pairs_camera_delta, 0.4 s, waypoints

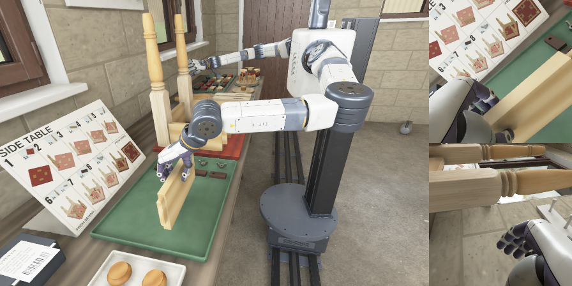R -176 -405 1364, -85 51 12, -17 -5 -98, 60, tips 15 9 124, 21 84 126, 4 84 126, -13 85 121, -27 87 109. L -103 98 658, 4 88 47, 95 12 -30, 15, tips 16 -32 124, 21 -63 125, 4 -62 125, -12 -59 121, -28 -60 109. Base. Camera 1284, -3 -88 -47

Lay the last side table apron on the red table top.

R: position x=+0 y=+0 z=+1 rotation rx=+0.4 ry=+0.0 rz=-0.3 grip=+1 thumb thumb_x=+0 thumb_y=+0 thumb_z=+0 index index_x=+0 index_y=+0 index_z=+0 middle middle_x=+0 middle_y=+0 middle_z=+0 little little_x=+0 little_y=+0 little_z=+0 | L: position x=-1 y=-16 z=-4 rotation rx=+0.0 ry=+1.8 rz=-0.6 grip=-15 thumb thumb_x=-1 thumb_y=-17 thumb_z=-5 index index_x=+0 index_y=+10 index_z=-3 middle middle_x=+0 middle_y=+3 middle_z=-1 ring ring_x=+0 ring_y=+2 ring_z=+0 little little_x=+0 little_y=-1 little_z=+0 | base forward=-1 left=+0 turn_left=+0.0
